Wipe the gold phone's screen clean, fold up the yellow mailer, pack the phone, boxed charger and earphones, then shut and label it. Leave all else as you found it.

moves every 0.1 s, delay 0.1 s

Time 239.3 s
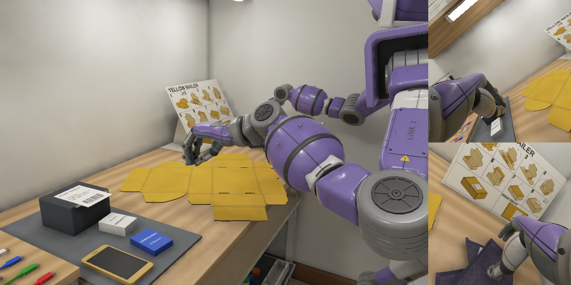C516 R551594610500600501419499559068t515505624i521588625m504588625r488589621e633559556 L493568439456587523578549461000t515459624i522449626m504450625r488449622e565555351

R487473474499493498500 L502518510497490491500
R479486466499488498500 L502518510497490491500
R476496461499484498500 L502518510498490491500
R474500458498482497500 L502518510498490491500
R471501454498482497500 L502518510497489491500
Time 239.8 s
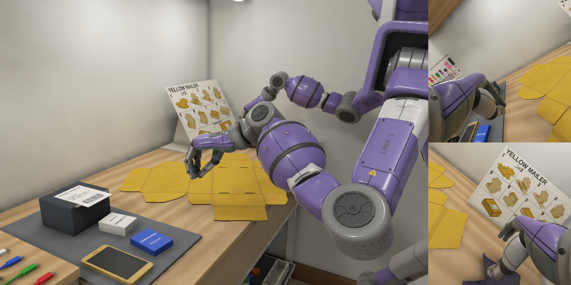C516 R541584593503600500409503541068t515505624i521588625m504588625r488589621e629557557 L494578445468594512591534476000t515459624i522449626m504450625r488449622e559566365

R471500454499483497500 L501517510497490491500
R472500454499482497500 L501517509497490491500
R474500460499482497500 L501515508498490492500
R475502466498483498500 L501513507498490492500
R471505471499488499500 L501515506498492493500
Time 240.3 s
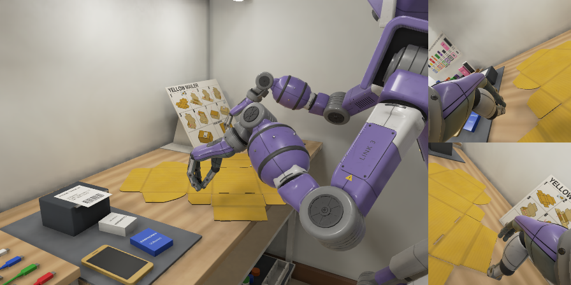C516 R527585569509600500401509509068t515505624i521588625m504588625r488589621e616557552 L495587449483598503598517493000t515459624i522449626m504450625r488449622e555574380

R464509475499494499500 L501519506498494495500
R460518484 L501525505499497497500
R462526495500499500500 L500528503e507505499
R476531499 L501525501e507503496
R491532501 L500518500
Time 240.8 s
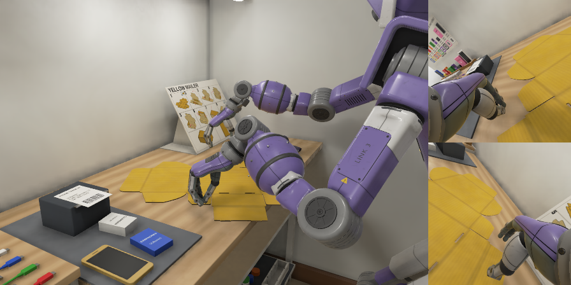C516 R508594559512599499401512499068t515505624i521588625m504588625r488589621e598552542 L496600451490599500599510500000t515459624i522449626m504450625r488449622e557577387

R499529501 L501515500
R500520501 L501513500
R500511500 L500508500
hold
R500502501 Lt502483493i498511495m500504497
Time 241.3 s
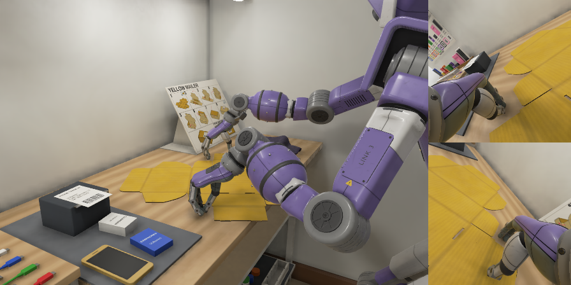C516 R507605560511599500401511499068t515505624i521588625m504588625r488589621e595553538 L496605452489599500599511500000t515458624i522449626m504450625r488449622e559578386

Lt504470485i497519491m500508495
Lt506463479i497523488m501510494
R502501501 L500501500t505473485i498518491m501508496
R509501501 L504501501t503483491i498513494m500505498
R517501501500501500500 L507501501t501492495i499508497m497503499
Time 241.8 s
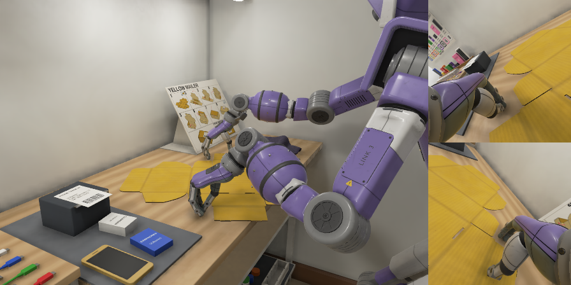C516 R507605560510599500401510499068t515505624i521588625m504588625r488589621e596553539 L496606451489599500599511500000t515453622i522449626m506451625r488449622e559578386

R525501498500505500500 L508501501500502500500t500501499i498503499m499500500
R532501495500509499500 L507501501500504500500t499505501i497499501m499499501
R535501493500510499500 L504501500500507499500
R535501493499509499500 L501501500500509499500t500502500
R535501492499509499500 L500501499500509500500
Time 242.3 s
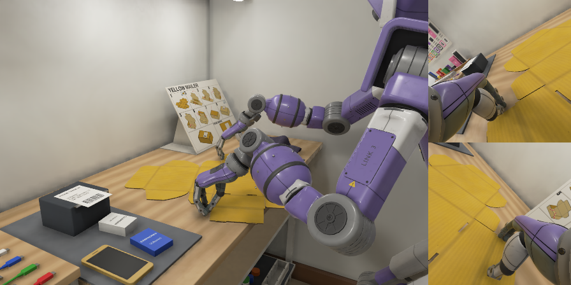C516 R522605558510600499401510511068t515505624i521588625m504589625r488589621e612564543 L499606452489599501599511493000t514456622i522449626m503451625r488449622e561578383

R536501491500510499500e536512505 L500501499500509500500
R535501490500510499500 L500501500500509500500
R535501489499510499500i500499501 L500501501500509500500
R534501489499509499500 L501501501500509500500m500498501
R534501488499509499500 L501501502500509500500
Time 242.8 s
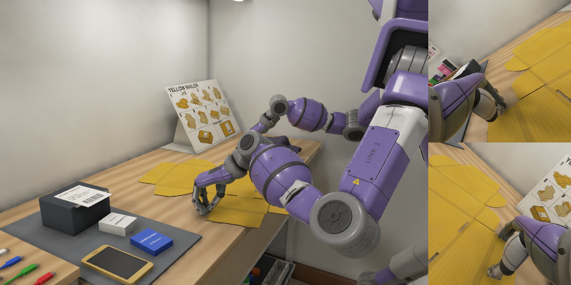C516 R541604553509600497405509529068t515505624i521589626m504589625r488589621e631571545 L499606452489599503597511476000t514457622i522449626m503452625r488449622e560575378

R534502487499509499500 L502501503500509500500
R533502488500509499500m500499500 L502501503500509500500
R529502489500508499500 L502501503500509500500
R525501490499507499500 L502501504500509499500
R520501492499506498500i499499499 L502501504500509499500
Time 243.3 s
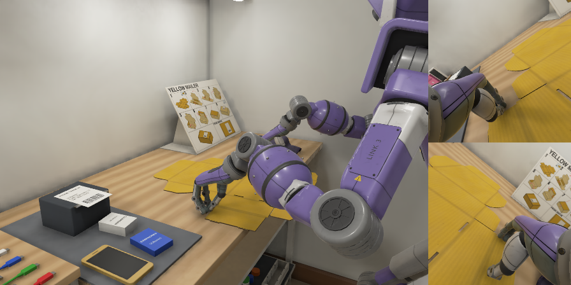C516 R558605546508600496410509543068t515505624i521588626m504588625r488589621e647574543 L500606454490599504591511460000t514457622i522449626m503451625r488449622e559572374

R517498494499505498500 L503497505500508500500
R506481499 L503480506500505500500e490491498
R497464504500500500500 L505464507501502501500e486490501
R491468510501494503500i501501500 L517472510503502504500
R490484513500488506500 L530490514505503507500m501501500
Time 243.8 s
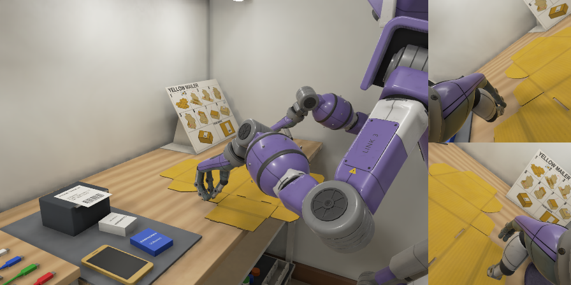C516 R562595546508600495412509547067t515505624i520587625m504588625r488589621e649573545 L502596457489599506586512451000t513457622i522449626m503450625r488449622e554568373

R491495514500484509500 L541499518507503510500
R491500514500482510500 L546503521508503510500m501501499
R490502515500482510500 L546504521508503510500m500501499
R489503517500482510500 L546505521507503510500i500501499
R489504517500481511500 L546505522507503510500t500499501e538519507
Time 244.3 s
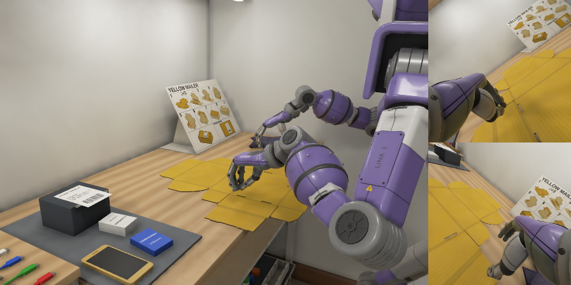C516 R555593553493600496402494517067t515505624i521588625m504588625r488589621e653569549 L524596468472594520579534449000t514458622i522449626m504450625r488449622e567577373

R488504518500482511500 L546505522507503510500e539516506
R488504519500482511500 L547506521507503511500i499501500e542514506
R489503518500482510500 L545506520507503511500e541511506
R488503518501482510500 L545506521507503510500e540508506
R487503518501481511500 L546506521507504510500e539506507
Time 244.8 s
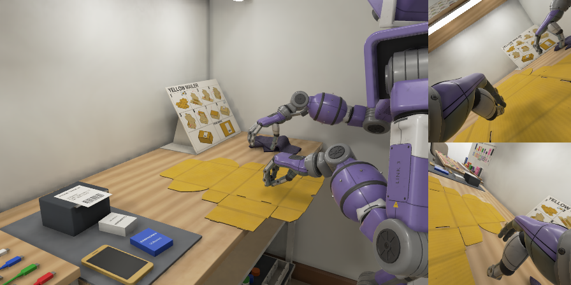C516 R548595563477597490405475483067t515505624i521588625m504588625r488589621e652566552 L549598480456583533568555451000t513457623i522449626m504450625r488449622e589586377

R488503518500482511500 L544506520507504510500i500502499e534504507
R489503517500483510500 L543506520507503510500e528503509
R493502509501489506500 L525502512505502506500
L508501504502501502500
hold
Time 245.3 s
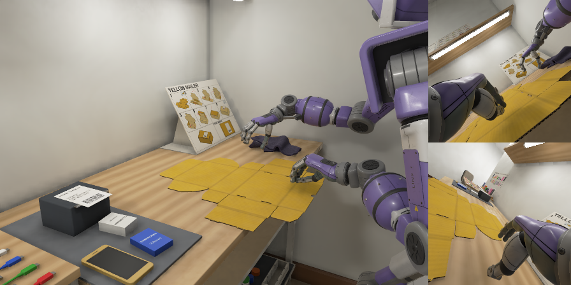C516 R543596570465592482418461458067t515505624i521588625m504588625r488589621e639565552 L568600490446572544556570455000t513457623i522449625m504450625r488449622e605588381

R500500500
Rt510508500i500506500m500508500r500509500
Rt518523500i500508500m500517499r500515498 Lt501499500
Rt517526499i501517497m500517499r499517497
Rt513535490i502517496m501517497r497516496
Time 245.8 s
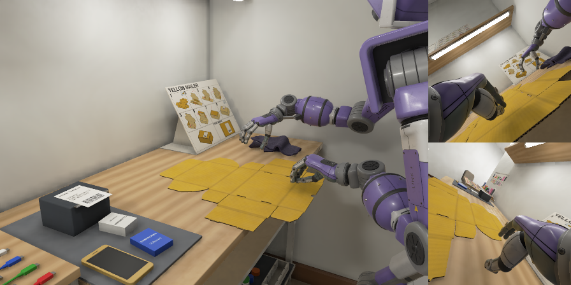C516 R543596570465592482418461458063t528519625i521595625m504600625r488600621e639565552 L568600490446572544556570455000t513457623i522449626m504450625r488449622e605588381

Rt508537483i502516495m501517496r497516495
Rt505535479i502516493m500517495r498516493
Rt500530476i502516492m500517493r499516492
Rt498523478i502515491m500516492r499515491
Rt498516484i502514490m500514493r499512492
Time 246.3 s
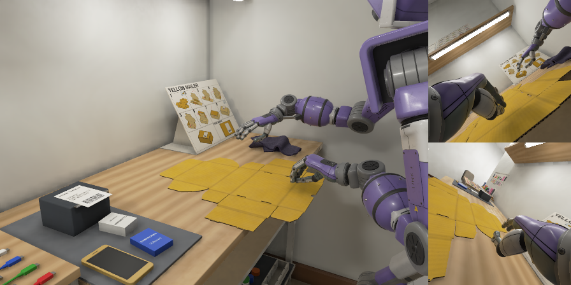C516 R543596570465592482418461458038t539571599i524622615m504626618r484626611e639565552 L568600490446572544556570455000t514457623i522449626m504450625r488449622e605588381

Rt502508490i501513490m500509495r499509494
Ri501512489m500507497r499506496
Rt503501498i501510490m500505498r499505497
Rt504501498m500505498r499505497
R500504500m500505497r500504496 L500501500
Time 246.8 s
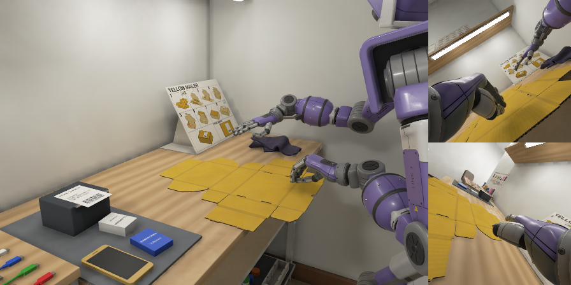C516 R543596570465592482418461458044t541583585i527642599m504641611r483640602e639565552 L568600490446572544556569455000t514457623i522449626m504450625r488449622e605588381

R499522501t503501498m500505497r500504496 L500510502
R498542501t503501497m500505497 L499518504
R497552501t503501497m500504497 L498518503
R494548500t503501497m500504496 L499514501
R480531492t503501497m500504496 L500509500t501495497i499506498m500503498
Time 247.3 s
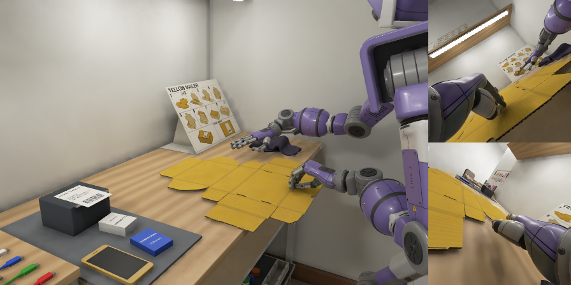C516 R542614570465592482418461458046t547585581i527643597m504649606r482645597e635568549 L567606491446572544556570455000t514455622i522448626m504449626r488449622e605588382

R465511484t502501497 L500504500t503481491i498515494m501508496
R458502480t501501496m500502498 Lt502487494i499511496m501506497
R461501481t501501496 Lt501497499i498504499m501503499
R477500488t503501497 L499498500t501496498i496504498m500505498r500504500
R491499496t503501499m500501500 L498494501t501494498i497507497
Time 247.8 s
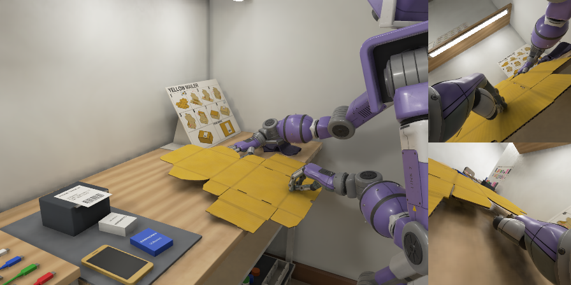C516 R524619562466592482418461458047t550586575i527643597m504653602r482645597e618568543 L567608491446572544556570455000t514453621i524451625m504450625r488449622e605588382

Rt502501499i500500499 L491489506t502492497i498506497r500499500
R500500500t501501499i500501499 L482486511t503491497i498506498
Ri500501498 L468493518t503490496i497506497m501505497
L461502522t504489496i497508496e475507523
L473513515t504487496i498509496
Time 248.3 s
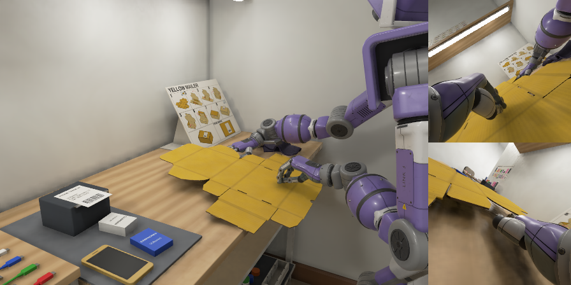C516 R523619561465592482418461458046t552588574i527644596m504654602r482645597e616567542 L557604497446572544556570455000t512453621i521451625m503450626r488449622e601590387

Ri500500501 L489519506t505487495i499510496m501506497
Rt501500501i500498504 L499516500t505491497r500504500
Rt502500501i500496505 Lt504498500i499508497m501507498
Ri500497503 Lt503503501i499506498m501506498
Rt499500499i501500499 Lr500502499
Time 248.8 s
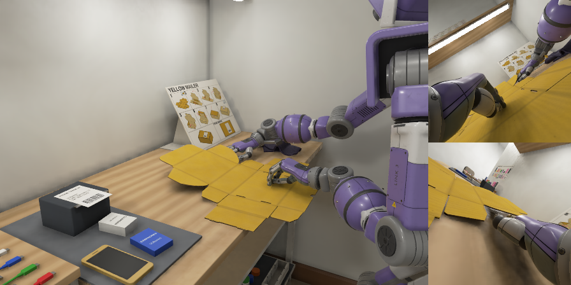C516 R523619561466592482418461458044t554588575i526640601m504654602r482645597e616567542 L552607500445571545555571456000t512450621i522450626m503447626r487451622e597591391

R500499499499499502500i501504494 L500512500
R506494490496496507500i501507491 Lr500502499
R512490480493493512500i501508489
R514486480492491514500
R512483484493488512500t504500501i502502498
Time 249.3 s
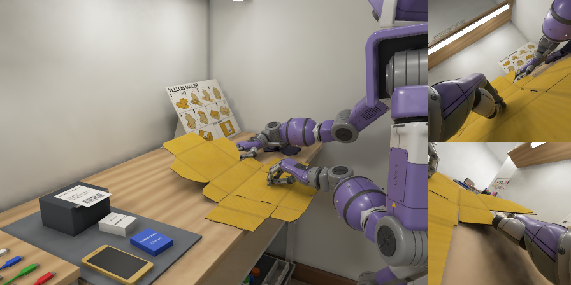C516 R526616556456586473426449456046t550589573i526647592m504654602r482645597e620571541 L552607500445570545555571456000t512451621i522450626m503447626r487452622e597591391

R510484487497485506500t506501500i503496507
R509484491501483501500t503500500i505496507
R510486494503482497500t498500500i507493509
R510487496505483495500t497499500i507493507
R510487497508485493500i507502497
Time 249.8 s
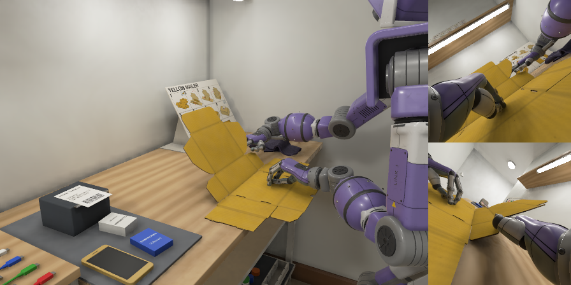C516 R532607550462583459444445439043t554589574i528640601m504654602r482645597e619568543 L552607500445570545555571456000t512451621i522450626m503447626r487452622e597591391

R510487498511486492500t500500501i504505494
R509487499512487492500t501500501i500505494
R510485499512488492500i496505494
R518481495514492491500t499500499i493505493e517494513
R526478492516497491500t499500499i494504493e533498515
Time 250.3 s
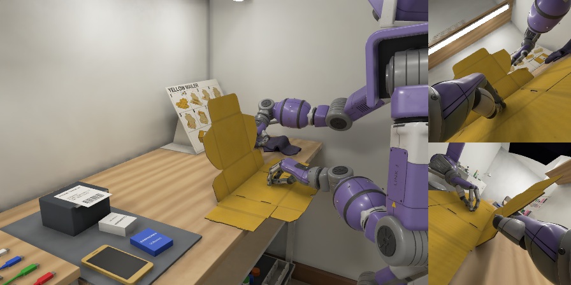C516 R539600549485595472454468417045t554588575i526642599m504654602r482645597e617561548 L552607500445570545555571456000t512451621i522450626m503447626r487452622e597591391

R532482488516500491500i499504493e537500513
R535488484515500491500i506504495e536499511
R536497481514501491500i513502498
R532503483512501493500t501500501i512496506
R504501498501499500500t503501501i512495507
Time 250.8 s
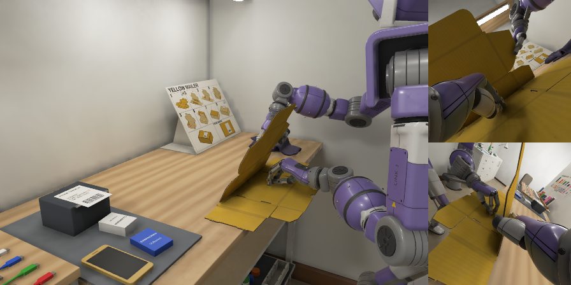C516 R559594542501600502450503414047t553588574i525647592m504654602r482645597e636561555 L552607500445570545555571456000t512451621i522450626m503447626r487452622e597591391

R475498512489497506500t504501499i512494507
R462502519484497508500t505502499i507493508
R463510517485498508500t504502499i499495506
R468515514486498509500t500501499i490502498
R473517510487500508500t495499500i488506493
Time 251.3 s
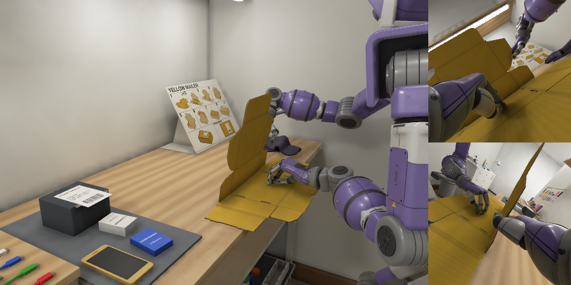C516 R546596547491598482453480414041t560590573i533639602m504654602r483645597e627561553 L552607500445570545555571456000t512451621i522450626m503447626r487452622e597591391

R478517507487504508500t493498500i488505493
R483516504488508509500i489505493
R489515504489510509500i497505493
R494515507490512508500i506505494
R504514518491512507500i513504494
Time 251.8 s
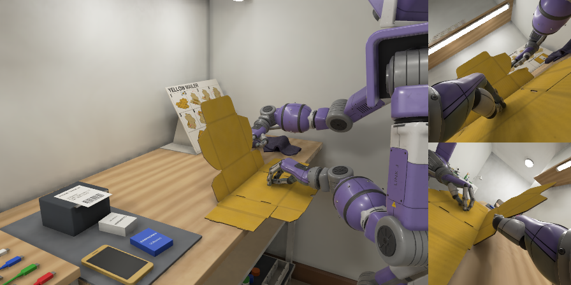C516 R536604550473588461449453428046t553588573i518645595m504654602r483645597e617563547 L552607500445570545555571456000t512451621i522450626m503447626r487452622e597591391

R515513529493510506500i510503496
R522510537497507503500i503500500
R522506537501503500500i499499501
R514500531507499495500i498498502
R506496522511495490500i499497503
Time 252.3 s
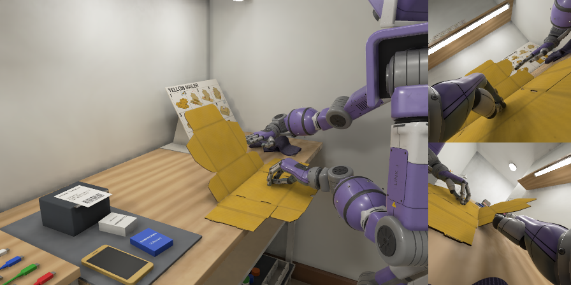C516 R545609566462584460443445438047t553588573i528646594m504654602r483645597e618560550 L552607500445570545555571456000t512451621i522450626m503447626r487452622e597591391

R502494519514493489500i499498503
R501494517514492489500
R501495515514492488500
R500497512513493489500t501500501
R499508502510495491500t502500502
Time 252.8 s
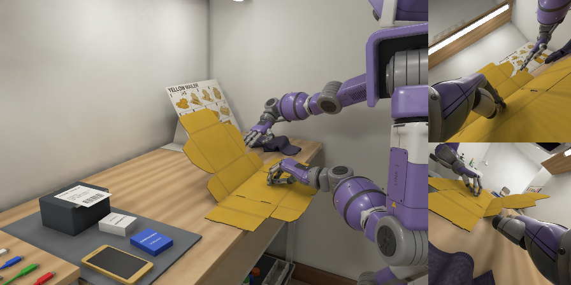C516 R547606576485597480445475420045t553588573i527644597m504654602r483645597e610547554 L552607500445570545555571456000t512451621i522450626m503447626r487452622e597591391

R499518494507497494500t501500501i500500499
R499515494504498497500t499500499
Rt498500499i500500499
R499501500
hold
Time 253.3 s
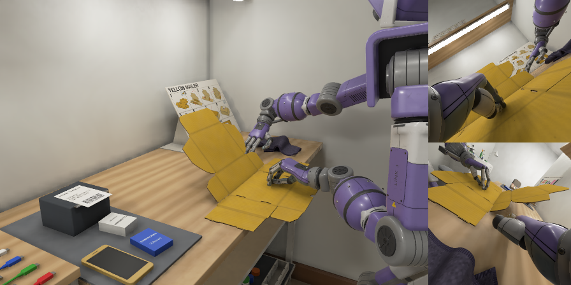C516 R547611575492599488447486416045t553588574i527643596m504654602r483645597e609548553 L552607500445570545555571456000t512451621i522450626m503447626r487452622e597591391

Rt501500500
Rt502500501i500500501
R499502501t501500501
Rt499500500
hold
hold
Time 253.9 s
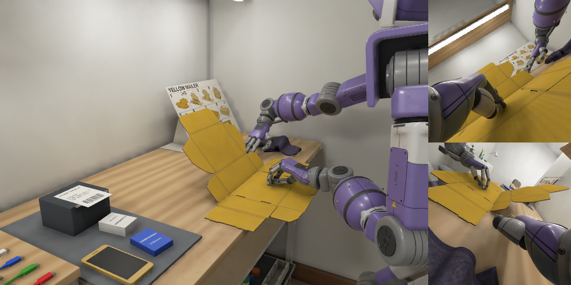C516 R547611575492599488447486416045t554588574i527644597m504654602r483645597e608548553 L552607500445570545555571456000t512451621i522450626m503447626r487452622e597591391

R501503491
R503505480t501500500
R505507474t502500501e535527500
R508500475
R515491478t499500500
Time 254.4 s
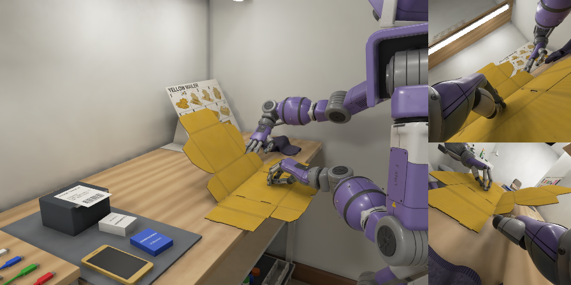C516 R549613568493599489447487416045t554588574i527644597m504654602r483645597e619557553 L552607500445570545555571456000t512451621i522450626m503447626r487452622e597591391

R519484480i500501498
R520483478i501503495
R516484475499500500500i502504494
R513485472t501500500i504504493
R508490470t502500500i505503496
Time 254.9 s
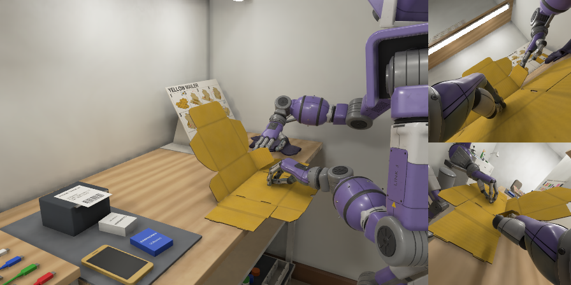C516 R558605555492599489447487416046t553589574i526644595m504654602r483645597e638562554 L552607500445570545555571456000t512451621i522450626m503447626r487452622e597591391

R503496468i502499501
R494502469t499500500i498497505m503502497
R485506473m503504494
R490504488i498498503m502504493
R508499511m500501499
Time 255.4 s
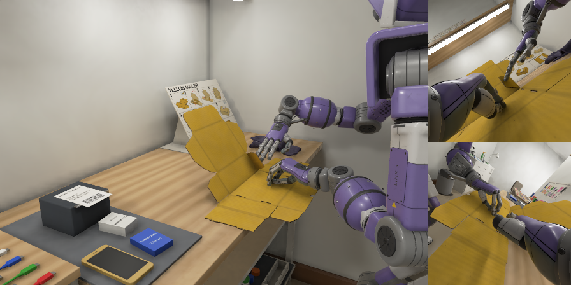C516 R558603538492599489447486417046t553589574i528644595m506654601r483645598e642566552 L552607500445570545555571456000t512451621i522450626m503447626r487452622e597591391

R519497527t501500500m498498503
R521498534t502500500m498497505r499500500
R519500535m495492510
R518501536t499500500m492491512
R514502528m491488513r501500500
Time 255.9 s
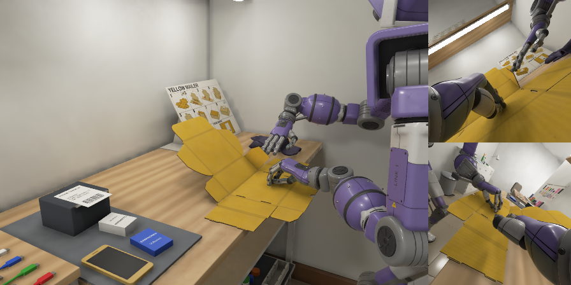C516 R566602551491599488447485416047t554589574i527644596m506658596r482645597e648562555 L552607500445570545555571456000t512451621i522450626m503447626r487452622e597591391

R506501514m494489511r501500500
Rm502500500
R499501501t501500500m506506494
Rt502500500m506507492
R507502494500501500500 L498504499497500497500
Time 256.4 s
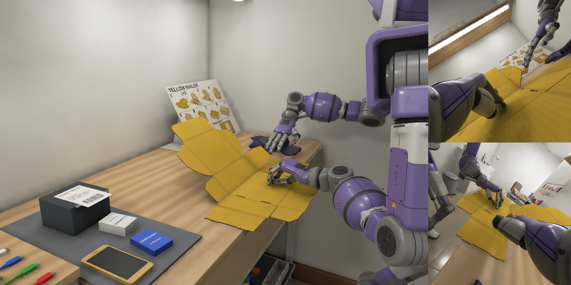C516 R570602558492599488447486416043t553589574i527644596m501649607r483645597e649560556 L552607500445570545555571456000t512451621i522450626m503447626r487452622e597591391

R520503482499502501500t499499500m501502498 L495489499495501495500
R531503474498503501500 L492481498492503492500e482499501
R535502470498503501500 L492484497489507488500t504498500i499503498m501503498r500497500e468497502
R534503470498503501500 L492493497486510486500t504497499i499504498m501503498
R534504470498503501500t501500500e544484492 L491497497484511485500t504496499m501504498
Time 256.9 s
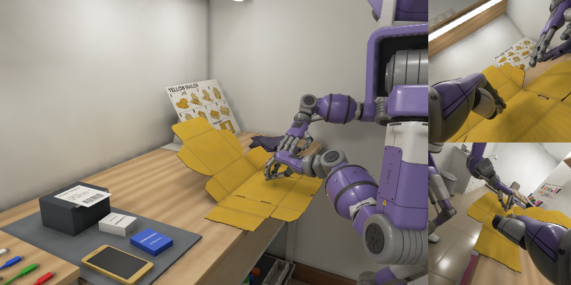C516 R581603548490599487444484419046t552588574i527644596m504654602r483645597e666559554 L549601499456581538560559445000t512454622i521451625m503449626r487453621e589591392

R533504471498503501500 L491498496484511485500t504495499
R534504469497503501500 L489498495485512485500t504493498i499504498
R532506468497503501500 L490499494487515489500t504494498
R529509466498503501500t499500500 L491500493490519494500t504502501i500499500m500503499
R525512465498502501500 L490500492493521497500t503503501m500502499r500499500
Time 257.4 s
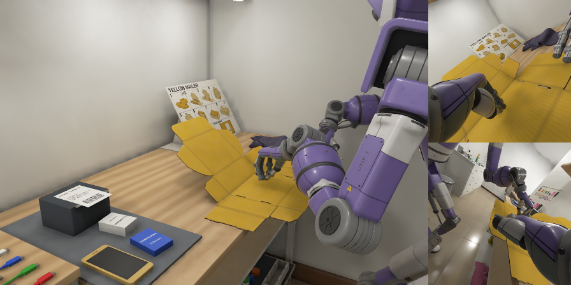C516 R599605531487598484439480423046t553588574i527644596m504653602r483645597e688551548 L545601495485597520554525420000t512454622i521452625m504448626r487450621e566585395

R523515463498502501500 L487500491494523497500i501498501
R520516463498503501500 L486501490494523497500t502503501m500501499
R518516463498503501500t501500500 L486501489495522498500t502502500i501499500
R515519463498503501500 L487501490495522498500
R509525465498505501500 L488501491494523498500
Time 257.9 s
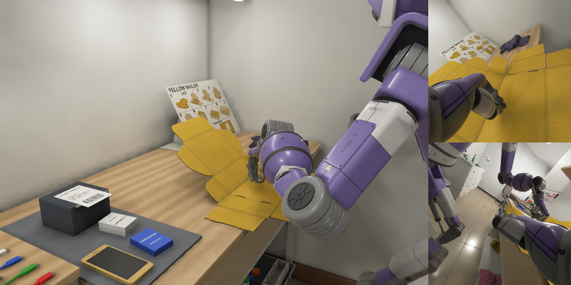C516 R611613512484597482436476427046t553588574i527644596m504653602r483645597e702552533 L538601490495599512517512402000t512455622i522450625m503448626r487449621e549571388

R499529470498507501500 L490504493495518498500
R491532473499509501500 L491508494498512498500
R479525479499510501500 L494514496499506499500i500499500
R467511485500511501500e484532472 L498517498
R469501491500509501500 L500515500
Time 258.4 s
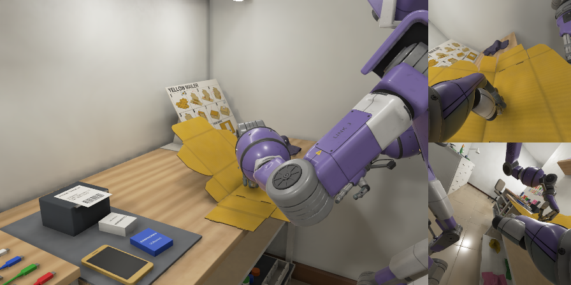C516 R609627496479596482426473438046t553588574i527644596m504653602r483645597e703562518 L533604486500600506489506401000t512455622i522451625m503448626r487449621e542564387

R484498497 L500512498i501499501
R496499500500501500500t499500500r499500500 Lt501502500
Rr498501499 L501512498498500499500t501502500
Rr497501499 Lm499498501
R499500501r496501499
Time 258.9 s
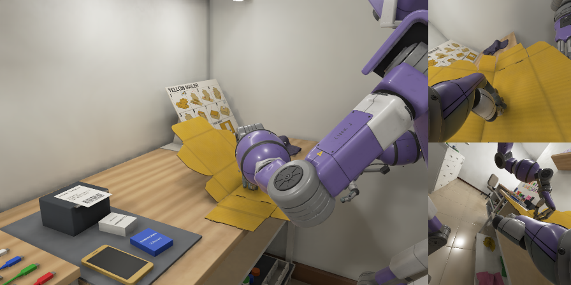C516 R601627493477596484422472444046t553588574i527644596m504653602r483645598e699569512 L533605487500600507489507401000t513457622i522453625m504451624r487449621e542565388

R499493502500498500500 Lt501501500
R498479505500494500500t501500500 Li501496501
R495470508500491500500t502501501r501500500
R491469511499490500500r503502497 Lt501502500
R486470513499490500500t499500499r504505493
